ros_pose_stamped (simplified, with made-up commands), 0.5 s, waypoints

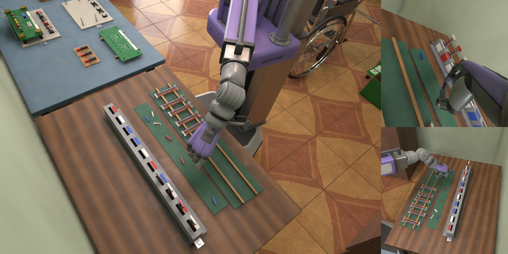R 462 481 865, 15 -11 -98, 77 63 5, 4, tips 18 30 104, 18 65 105, 7 33 76, -8 29 69, -17 31 61. Base. Camera 703 803 1593, -30 -50 -81, -90 43 7
pose: {position: {x: 0.4621, y: 0.4806, z: 0.8654}, orientation: {x: 0.428, y: 0.899, z: -0.018, w: 0.093}}
gripper: {position: 0.0038}
thumb: {thumb_x: 0.0177, thumb_y: 0.0300, thumb_z: 0.1041}
index: {index_x: 0.0183, index_y: 0.0649, index_z: 0.1052}
middle: {middle_x: 0.0068, middle_y: 0.0328, middle_z: 0.0757}
ring: {ring_x: -0.0080, ring_y: 0.0292, ring_z: 0.0685}
little: {little_x: -0.0169, little_y: 0.0308, little_z: 0.0606}
base: {forward: 0.0000, left: 0.0000, turn_left: 0.000}

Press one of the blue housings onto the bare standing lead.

pose: {position: {x: 0.4707, y: 0.4802, z: 0.8493}, orientation: {x: 0.401, y: 0.872, z: -0.100, w: 0.262}}
gripper: {position: 0.0000}
thumb: {thumb_x: 0.0184, thumb_y: 0.0327, thumb_z: 0.1027}
index: {index_x: 0.0189, index_y: 0.0610, index_z: 0.1037}
middle: {middle_x: 0.0067, middle_y: 0.0328, middle_z: 0.0756}
ring: {ring_x: -0.0082, ring_y: 0.0293, ring_z: 0.0666}
little: {little_x: -0.0163, little_y: 0.0309, little_z: 0.0615}
base: {forward: 0.0006, left: -0.0006, turn_left: 0.000}
